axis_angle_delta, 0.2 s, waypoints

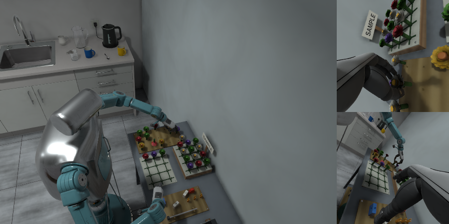R 413 -186 193, 5 25 -97, 19 95 26, 96, tips 15 -12 123, 21 106 124, 4 106 125. L 554 389 96, 16 31 -94, -89 46 0, 38, tips 15 -19 124, 21 -72 125, 4 -71 125. Base. Camera 343 -749 1424, 11 70 -70, 99 -9 6

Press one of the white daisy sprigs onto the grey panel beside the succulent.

right position: 0.0 0.0 0.0; thumb: 0.0 0.0 0.0; index: 0.0 0.0 0.0
left position: -0.9 -3.7 3.1; rotation: 0.00 0.00 -1.00 1.5; gripper: 3.4; thumb: 0.0 -0.3 0.0; index: 0.0 0.1 -0.1; middle: 0.0 0.1 0.0
base: 0.0 0.0 0.0
